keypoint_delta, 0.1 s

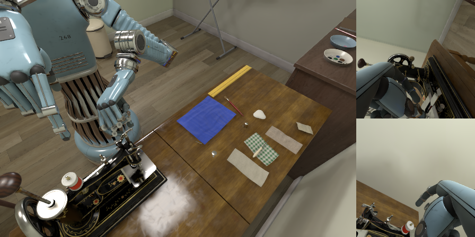R -222 256 223, 0 100 0, 47 0 -88, 73, tips 16 23 126, 16 155 127, 7 69 83, -10 63 73, -21 61 65. L -159 442 303, 46 82 -35, 60 1 80, 1, tips 16 -70 127, 16 -107 128, 7 -69 81, -9 -63 72, -20 -60 63. Camera 592, 0 80 60, 100 0 0

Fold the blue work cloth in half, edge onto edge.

R504502510505500489497500510t500508501i500489500m500500500r500500499l501500498 L509501505500503507496503499t500503501i500497500m500500500r500500500l501500500
